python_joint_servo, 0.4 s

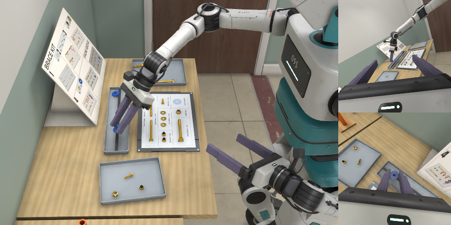R joints 84 27 -95 75 -110 48 29, 679 -83 70, 52 27 -81, 46 -89 0, 30. L joints -27 24 27 142 100 -57 110, 364 163 213, 60 -80 -7, -77 -55 -33, 128. Torso joints 333. Camera 620 926 1017, -9 -75 -66, -100 10 2
right.servo_j([1.473, 0.464, -1.665, 1.309, -1.915, 0.846, 0.505])
right.gripper.move(0.030)
left.servo_j([-0.473, 0.423, 0.468, 2.470, 1.754, -0.997, 1.911])
left.gripper.move(0.128)
torso.move(0.333)

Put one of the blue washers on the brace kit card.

right.servo_j([1.509, 0.655, -1.698, 1.603, -2.026, 0.891, 0.703])
right.gripper.move(0.001)
left.servo_j([-0.468, 0.430, 0.473, 2.477, 1.753, -0.996, 1.928])
torso.move(0.329)
